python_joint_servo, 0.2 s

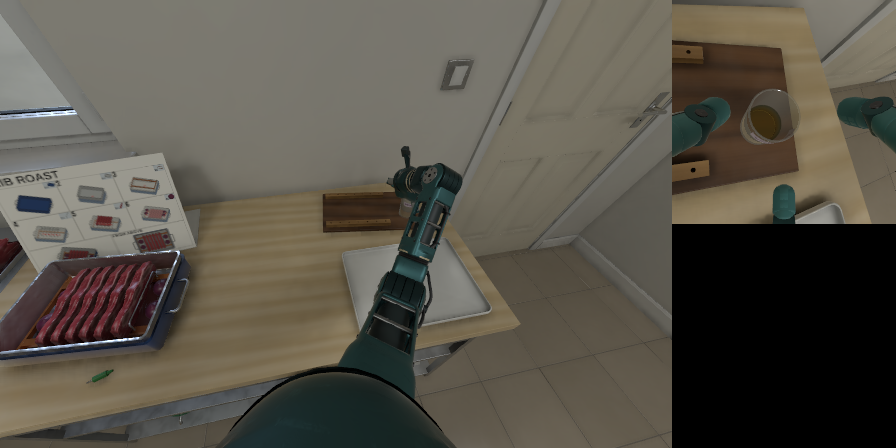R joints 27 49 78 39 -85 87, 709 -243 148, 61 -33 -73, -48 -88 0, 86, tips 0 -51 153, 44 25 153, -44 26 152. Torso joints 545. Base. Head 0 47. Camera 110 0 639, 68 0 -73, 0 -100 0
arm.servo_j([0.467, 0.861, 1.367, 0.682, -1.478, 1.523])
arm.gripper.move(0.086)
arm.move_thumb(0.000, -0.051, 0.153)
arm.move_index(0.044, 0.025, 0.153)
arm.move_middle(-0.044, 0.026, 0.152)
torso.move(0.545)
base.move(0.000, 0.000, 0.000)
head.move(-0.001, 0.821)

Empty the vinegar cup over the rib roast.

arm.servo_j([0.485, 0.970, 1.125, 0.739, -1.410, 1.377])
arm.move_index(0.044, 0.026, 0.153)
arm.move_middle(-0.045, 0.026, 0.152)
